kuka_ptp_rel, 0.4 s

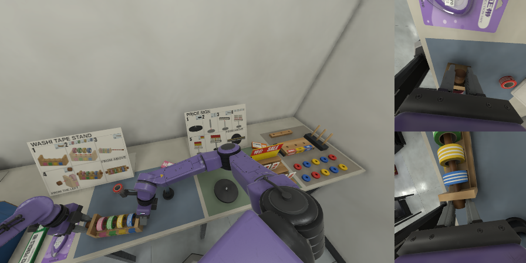R joints 60 29 93 101 52 80 -10, 405 19 858, -10 34 -94, 83 -49 -26, 26. L joints 88 44 65 82 -51 -74 -69, 527 223 860, -12 -21 -97, 86 -51 0, 27. Torso joints 816. Base. Head -38 42. Camera 117 -51 1539, 59 -45 -67, -61 -79 0

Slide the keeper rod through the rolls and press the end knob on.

R: PTP_REL {A1 -0.14, A2 1.18, A3 -0.09, A4 1.16, A5 -0.01, A6 -0.20, A7 0.08}
R: GRIP(16.9)
L: PTP_REL {A1 -0.11, A2 0.07, A3 0.08, A4 -1.11, A5 0.61, A6 -0.46, A7 -1.06}
L: GRIP(16.6)
